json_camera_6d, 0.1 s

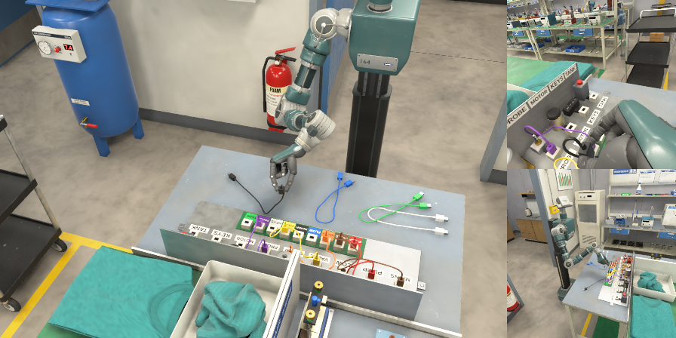R 84 55 1447, -6 100 1, -99 -6 15, 6, tips 16 32 125, 16 59 125, 7 45 62, -10 43 55, -22 42 50. Base. Camera 2003, -5 -73 -68
{"arm": {"position": [0.084, 0.055, 1.447], "rotation": [-0.150, -0.001, -0.989, -0.987, -0.062, 0.150], "gripper": 0.006, "thumb": [0.016, 0.032, 0.125], "index": [0.016, 0.059, 0.125], "middle": [0.007, 0.045, 0.062], "ring": [-0.010, 0.043, 0.055], "little": [-0.022, 0.042, 0.050]}, "base": [0.000, 0.000, 0.000]}

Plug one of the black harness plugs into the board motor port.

{"arm": {"position": [0.119, 0.111, 1.441], "rotation": [-0.249, -0.052, -0.967, -0.953, -0.162, 0.254], "gripper": 0.000, "thumb": [0.016, 0.046, 0.121], "index": [0.018, 0.045, 0.120], "middle": [0.007, 0.045, 0.063], "ring": [-0.010, 0.043, 0.056], "little": [-0.022, 0.042, 0.050]}, "base": [0.000, 0.000, 0.000]}
